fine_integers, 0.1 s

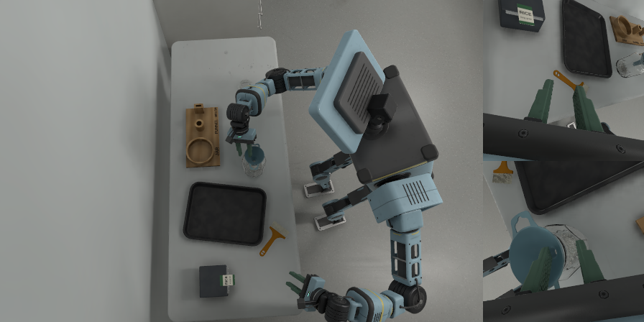R 506 -147 146, -1 51 -86, 86 -44 -27, 34. L 478 396 227, 44 -60 -67, -52 -78 35, 28. Base. Camera 649 393 1562, -8 -34 -94, -97 25 -1
50647,-14725,14637,-23052,-13101,-3494,3441,47768,39570,22737,24085,-5450,8343,2843,0,0,0

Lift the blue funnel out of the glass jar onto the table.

50646,-14725,14637,-23058,-13093,-3506,41,47762,39568,22730,24084,-5449,8342,2843,1,1,-1
